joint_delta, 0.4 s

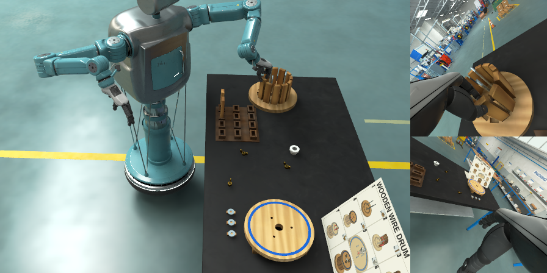R joints 93 107 -65 133 -92 72 -151, 358 -419 1103, 0 0 -100, 100 0 0, 96, tips 15 -12 123, 21 106 124, 4 106 125. L joints 115 47 -116 110 68 -101 134, 492 335 994, 1 4 -100, -28 -96 -4, 2, tips 15 -35 124, 16 -60 125, 7 -45 63. Torso joints 306. Base. Camera 1451 -1032 2157, -51 51 -69, 69 72 2

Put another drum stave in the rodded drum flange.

R500499501499501501500500 L501495482499498516510498t501487496i502512496m500500500 B500500500
